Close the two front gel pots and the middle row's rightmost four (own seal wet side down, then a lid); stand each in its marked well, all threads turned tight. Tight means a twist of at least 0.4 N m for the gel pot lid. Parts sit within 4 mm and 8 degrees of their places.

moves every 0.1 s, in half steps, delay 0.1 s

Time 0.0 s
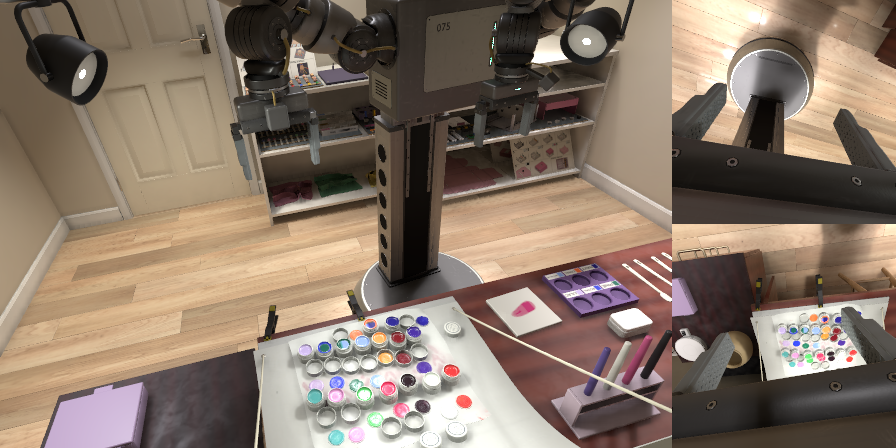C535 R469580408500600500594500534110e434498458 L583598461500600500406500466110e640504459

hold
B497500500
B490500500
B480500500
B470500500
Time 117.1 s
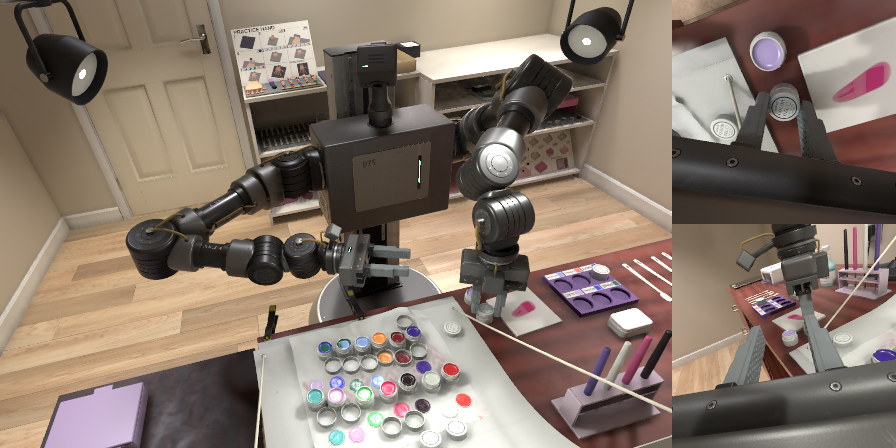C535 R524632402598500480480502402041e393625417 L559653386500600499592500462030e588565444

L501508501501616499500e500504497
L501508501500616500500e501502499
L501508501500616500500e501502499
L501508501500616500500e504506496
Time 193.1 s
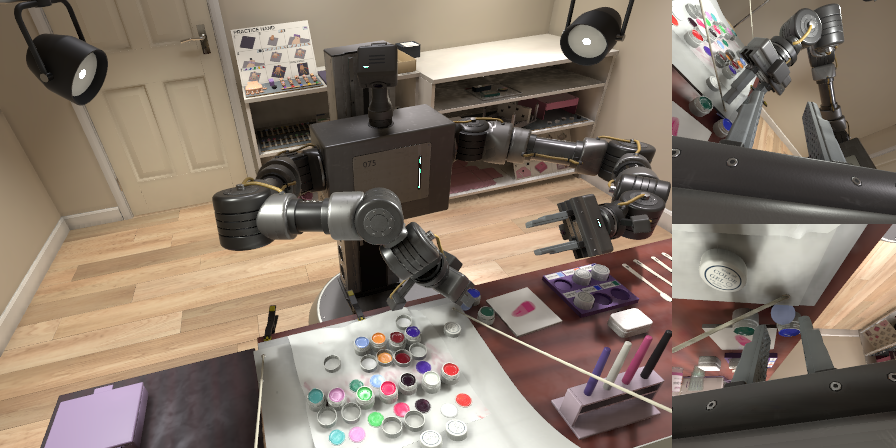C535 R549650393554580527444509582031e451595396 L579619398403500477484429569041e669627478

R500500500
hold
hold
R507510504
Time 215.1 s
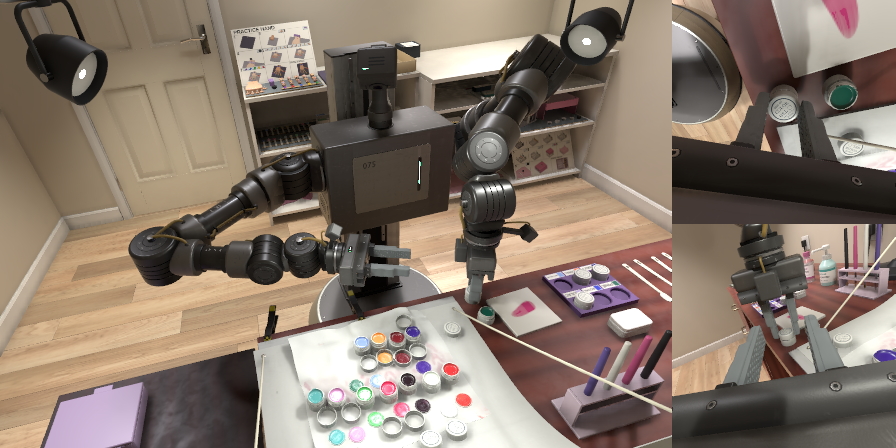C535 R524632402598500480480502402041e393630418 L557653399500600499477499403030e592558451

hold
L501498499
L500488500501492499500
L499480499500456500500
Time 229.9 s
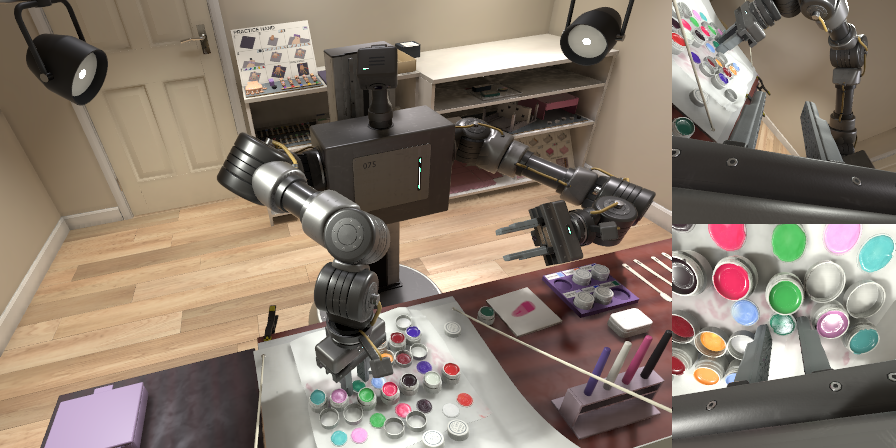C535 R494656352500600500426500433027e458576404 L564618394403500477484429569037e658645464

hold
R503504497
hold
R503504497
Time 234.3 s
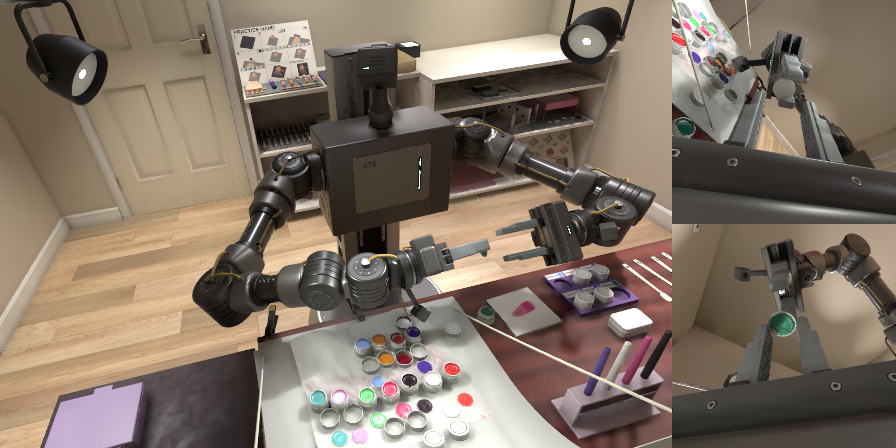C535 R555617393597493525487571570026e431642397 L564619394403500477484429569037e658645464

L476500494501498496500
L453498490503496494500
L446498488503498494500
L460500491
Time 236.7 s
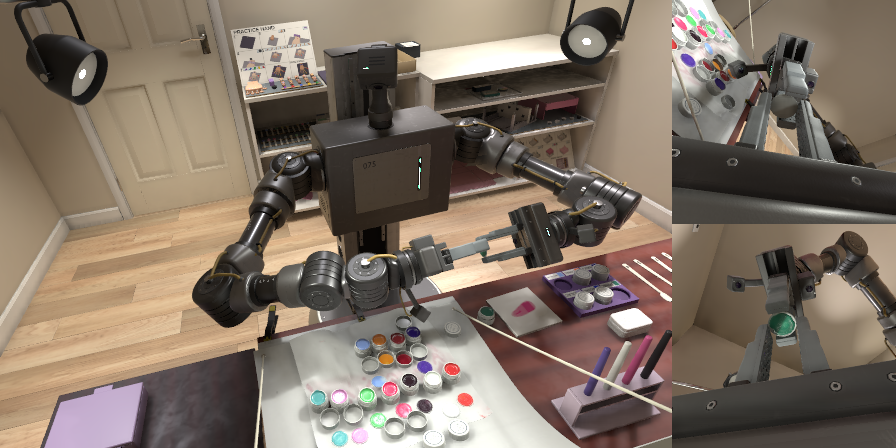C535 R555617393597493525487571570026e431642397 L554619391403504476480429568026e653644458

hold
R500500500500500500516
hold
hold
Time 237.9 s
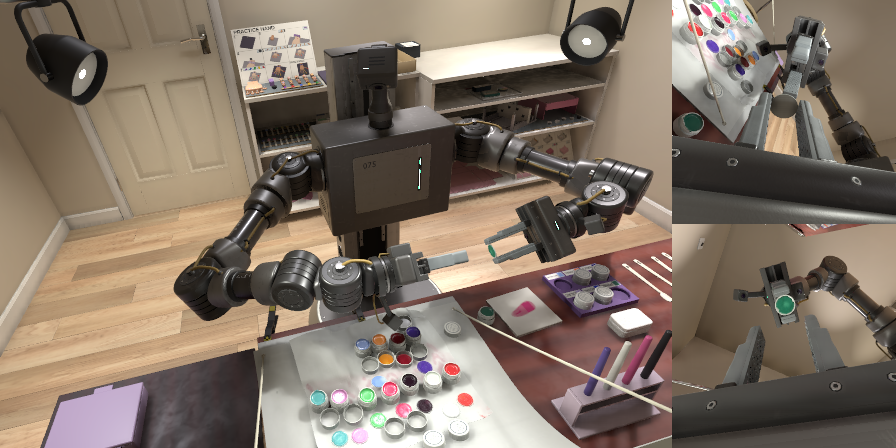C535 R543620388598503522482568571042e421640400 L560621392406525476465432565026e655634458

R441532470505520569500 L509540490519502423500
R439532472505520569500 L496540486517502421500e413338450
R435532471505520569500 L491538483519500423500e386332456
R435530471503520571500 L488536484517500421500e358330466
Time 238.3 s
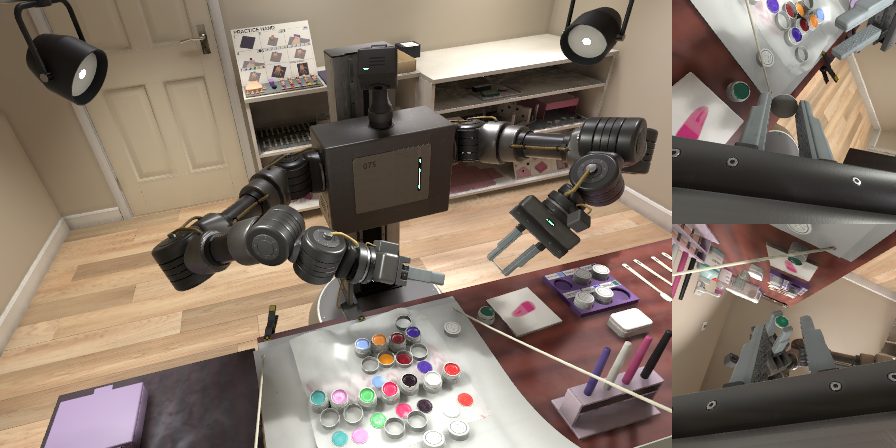C535 R531627382588546510464553577033e416619401 L561629390432571484435450557026e646604451

R434528472503518571500e544382502 L489532485517500421500e326340474
R434528475505518569500e554374509 L494532486517500421500e298366481
R432528474505520572500e566366519 L496532486517500421500e266396490
R429526474503520571500e582366526 L495532487514500437500e299442496
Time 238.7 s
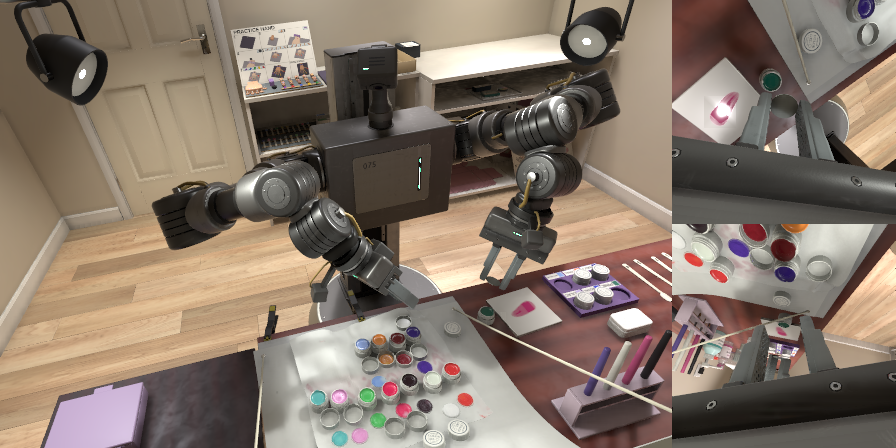C535 R518633377558582502454530584033e423597402 L560636387478597496417483553026e614574445

R431524475503518571500e598376532 L492534490505500464500e384484497
R435526476503518568500e608396530 L495532493e459502495
R442530477503516562500e609422526 L500522497
R452534481502512545500e584452517 L499508499500500500500
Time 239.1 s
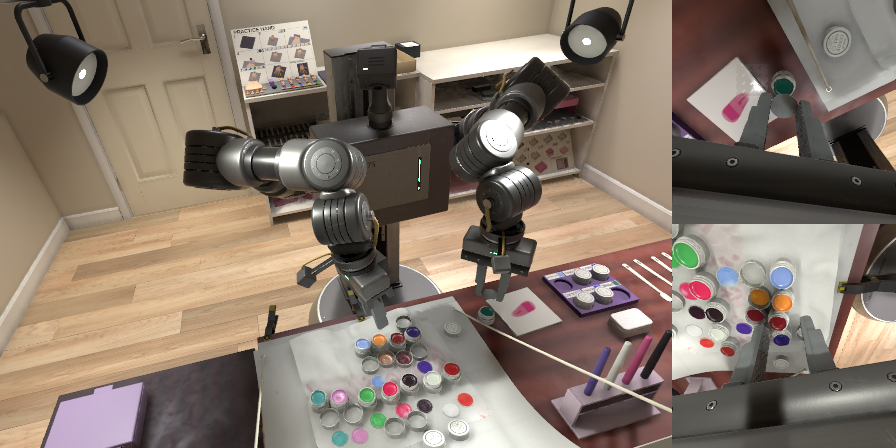C535 R504638371515599500457507590033e440573408 L559642386500600500415500552026e587567444

R470538489501506523500e541480508
R487534496e511496502 L497500500
hold
hold
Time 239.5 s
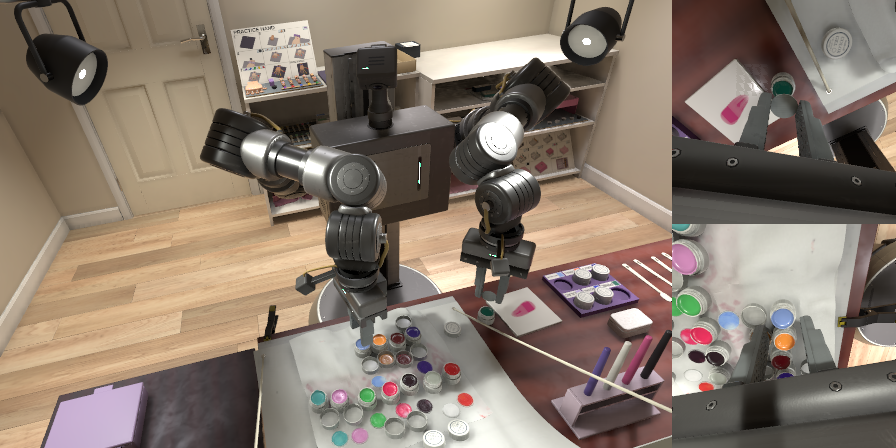C535 R498645369500600501460499592033e451567410 L559642385500600500415500552026e587567444

hold
hold
R499520499 L500518500501500499500
R499536499 L501536501500500497500
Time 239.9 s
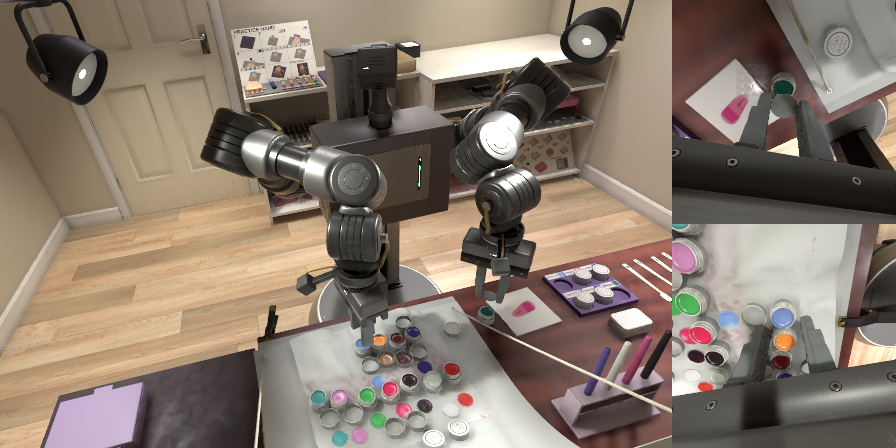C535 R498645369500600500460500592033e451567410 L559642385500600500415500552026e587567444

R499540499 L501544501
R499528499500500500490 L501536501501500499500
R500514500 L501524501
L500518500
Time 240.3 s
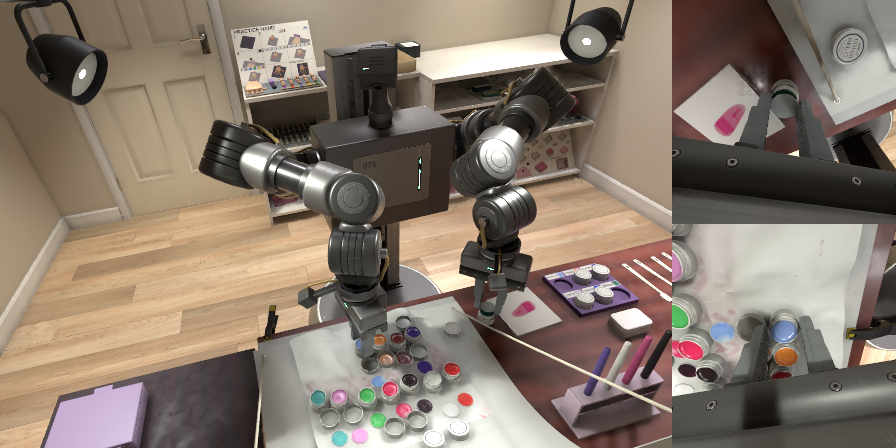C535 R498652369500600500460500592026e450571407 L559650386502600501415501552026e589571441

L500510500
hold
hold
hold
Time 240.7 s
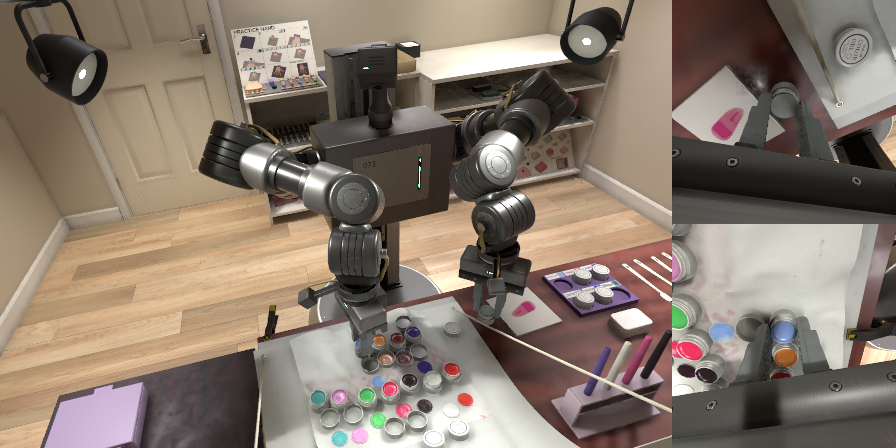C535 R498652369500600500460500592026e449571407 L559652386502600501415501552026e589572440

hold
L500500500500500500505
hold
hold
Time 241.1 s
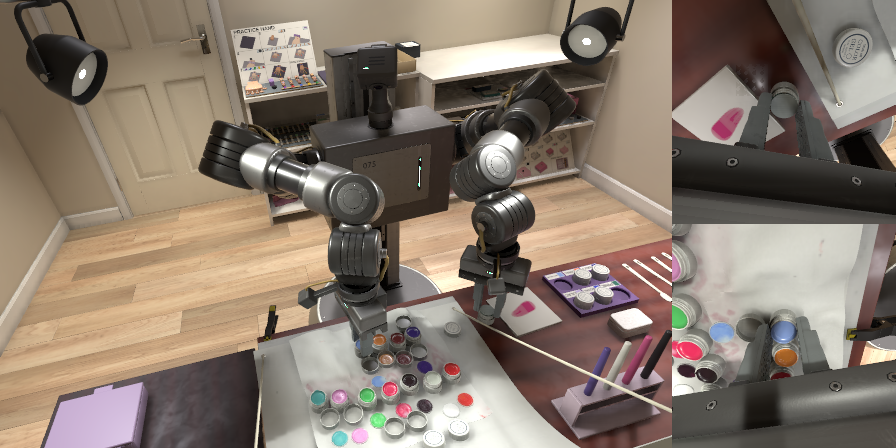C535 R498652369500600500460500592026e449571407 L559652386502600501415501552027e589572440

hold
hold
hold
R500494500 L500480500
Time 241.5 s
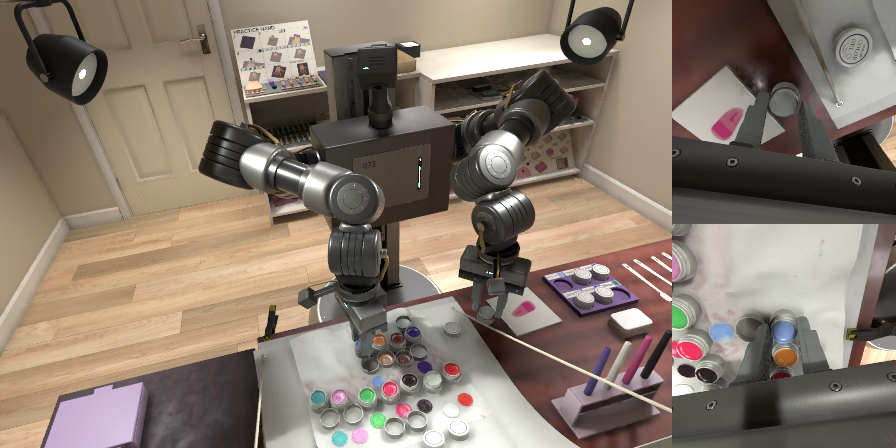C535 R498652369500600500460500592026e449571407 L559652386502600501415501552031e589572440

R500484500 L500460500499500501500
R501468501 L501440501497500506500
R500456503 L504436504497500516510
R501446501e513462528 L509440505490500537500e602482530
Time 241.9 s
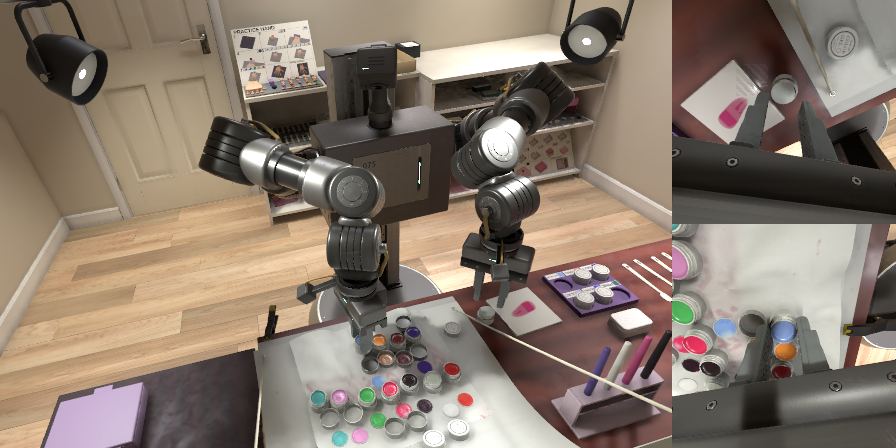C535 R498648369500600500460500592026e450569408 L559643386499600500415499552031e589569442

R506444503e520454534 L513448509487500559500
R525450512e528462528 L521456516484500572500
R548462522e536474519 L526458519482500576500
R570480533 L529464518484500577500
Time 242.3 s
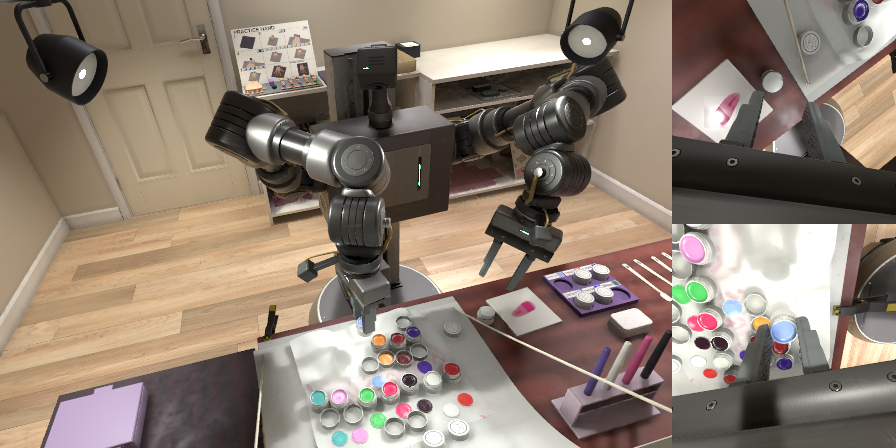C535 R501637371500600500460500592026e454562414 L562633388461591490421472554041e617569449

R587492541 L534466520484500577500
R596500549 L538470521482500576500
R599502549 L539468522482500576500
R597500548e569492516 L541468524484500577500e596642573
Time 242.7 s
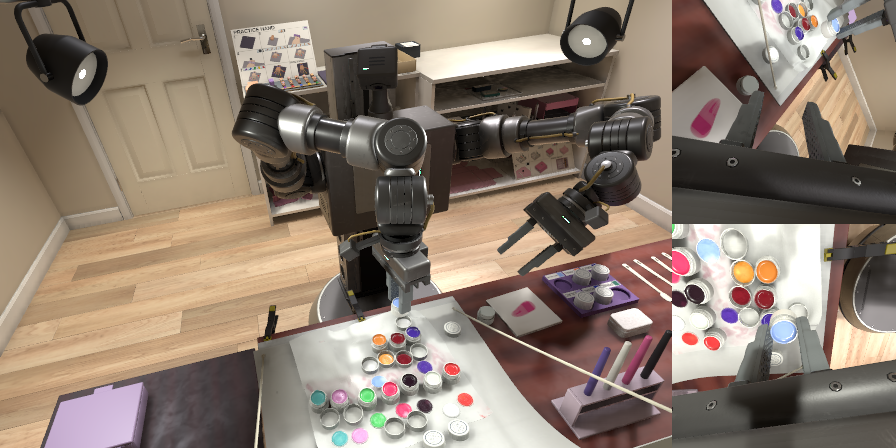C535 R518636379500600500460500592026e464560415 L569626392421558481443443559041e652593461

R597500548e573488526 L544468523482500576500e573636572
R597498551e576492526 L542468522484500572500
R597500551e578504522 L538472521486500560500
R596506546e577512519 L523484513492500539500
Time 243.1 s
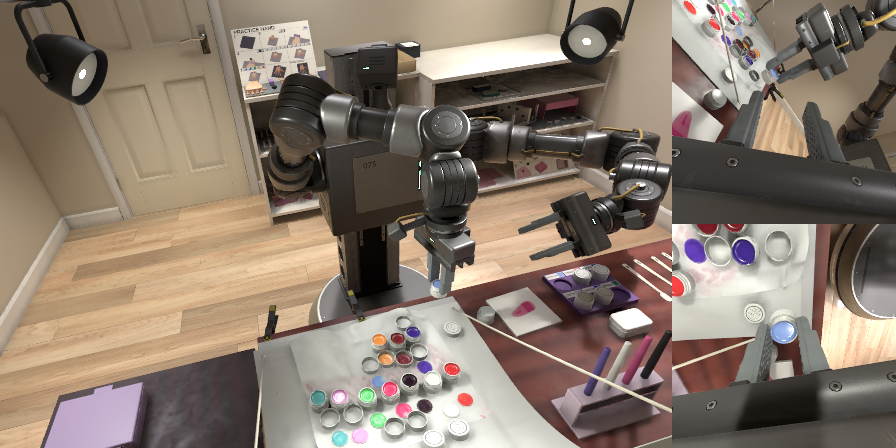C535 R538636389499600500460500592026e480559420 L577620396403512477475430567041e667619475

R588518542e574518516
R568538535
R542558522
R519566509
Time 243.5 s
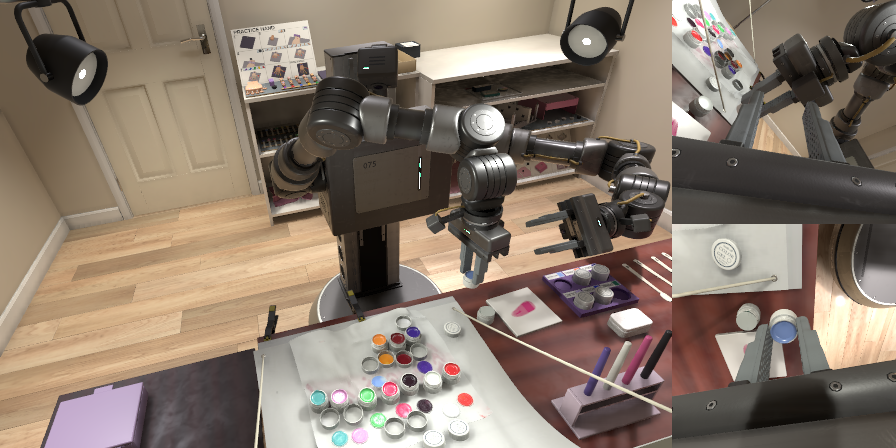C535 R554641398499600500460500592026e494562423 L579618398403500476483429569041e669627478

R506558503
R501544501
R499530501
R500516500
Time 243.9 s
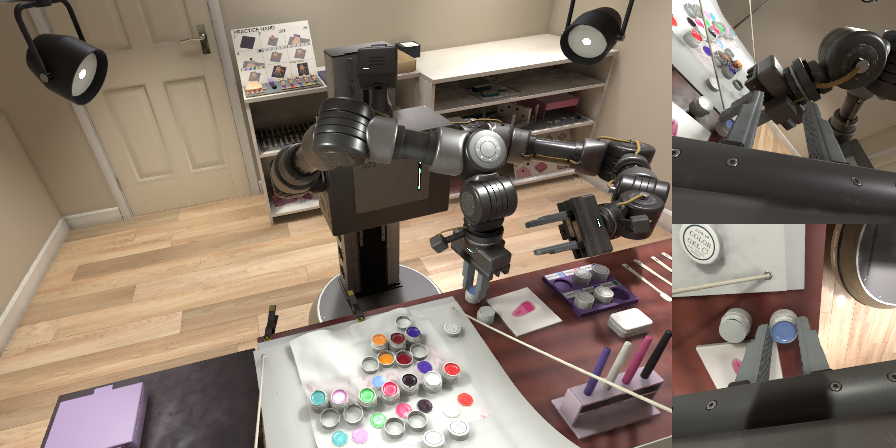C535 R556652398500600500460500592026e496569418 L579619398403500477483429569041e669627478

R499504499500500500510
R500502500500500500508
hold
hold
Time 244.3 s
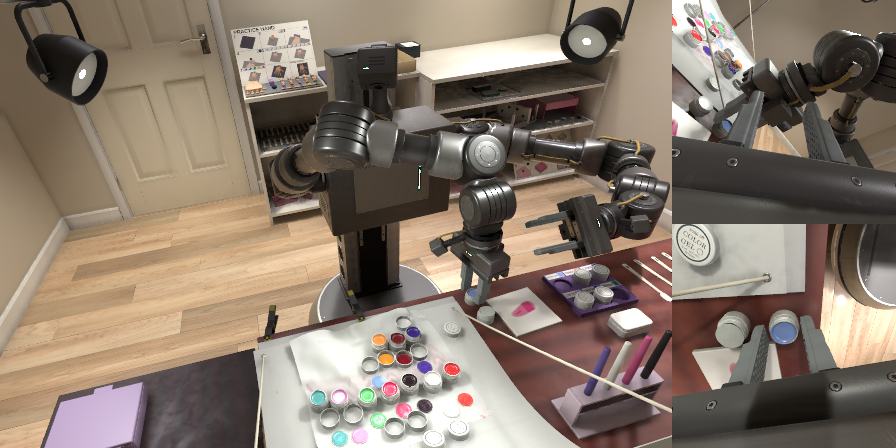C535 R556653398500600500460500592034e496570417 L579619398403500477484429568041e669627478

hold
hold
R499486499
R499470499
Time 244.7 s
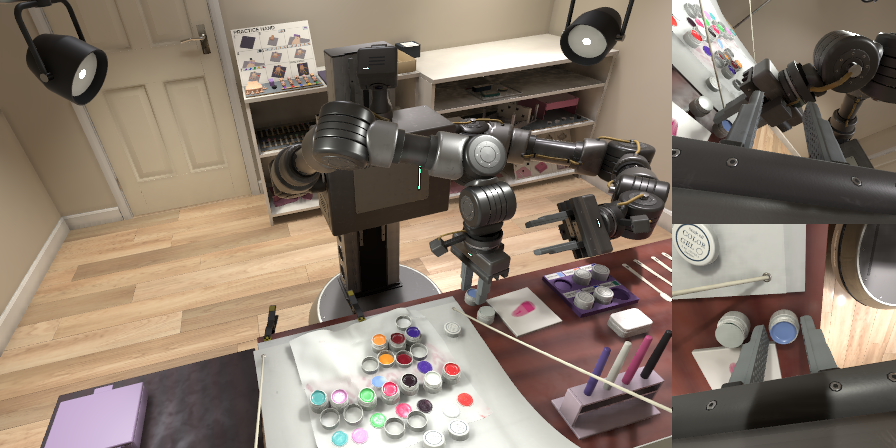C535 R556653398500600500460500592034e496570417 L579619398403500477484429568041e669627478

R500448500
R496438499
R475452486
R452478467500498500500
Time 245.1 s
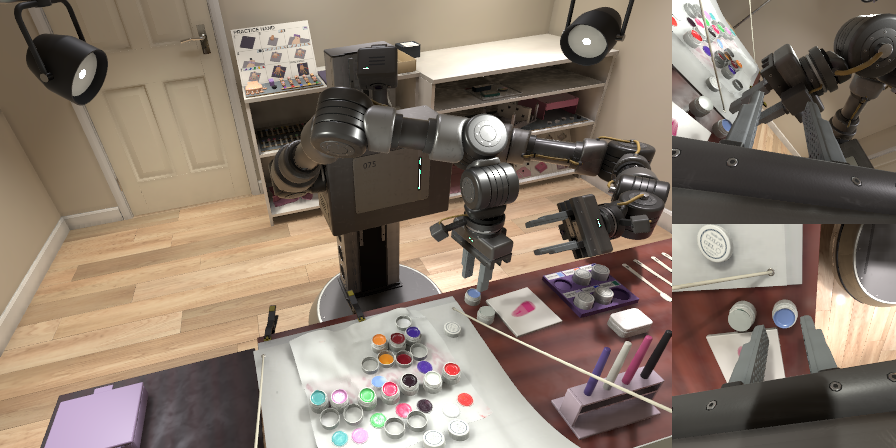C535 R555643398500600500460500592034e496566420 L579619398403500477484429569041e669627478

R430494452500492500500e444486487
R420496446500488500503e439486487
R415494445500484500500e436486488
R412494442500484500500
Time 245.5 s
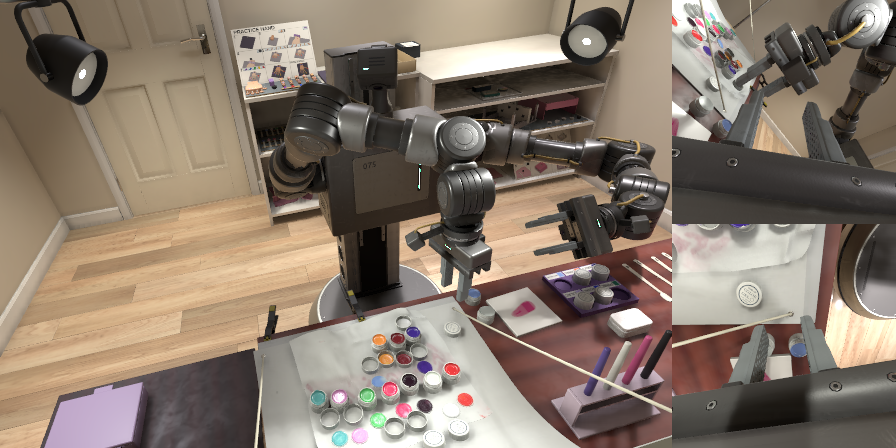C535 R541641388500600500455500589034e486562419 L579619398403500477484429568041e669627478

R412494442499484501500
R412494442499484501500
R415494442499482501500
R415494442500482500500
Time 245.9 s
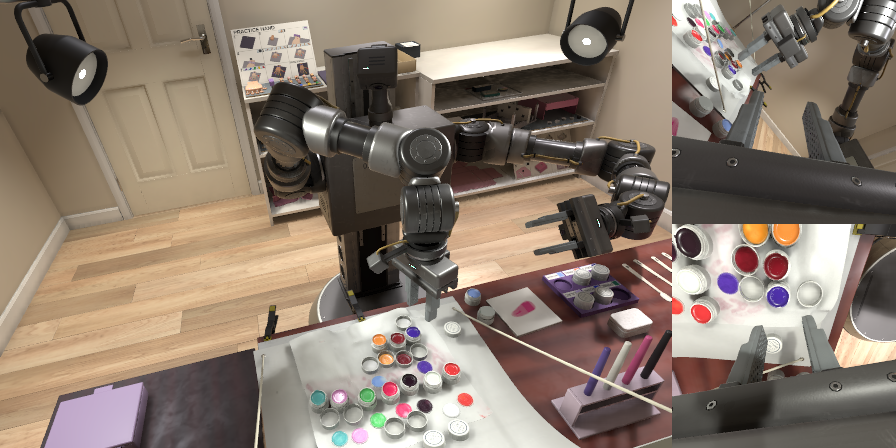C535 R524640376500600500445500583037e474561416 L579619398403500477483429568041e669627478

R418494445500484500500e457508488
R421496447497486500500
R433506455499490501500
R444516463499492501500
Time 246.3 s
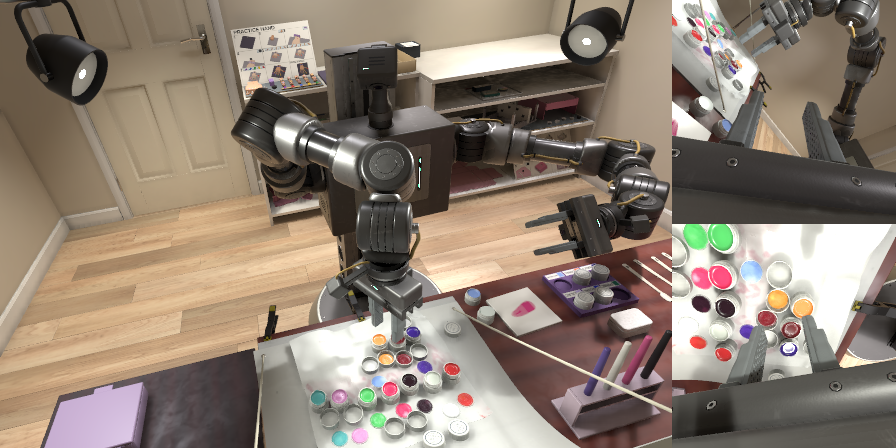C535 R507639365500600499436501577037e465562414 L579619398403500477483429568041e669627478

R465526476e478524480
R483530490e481526480
R494522497
hold
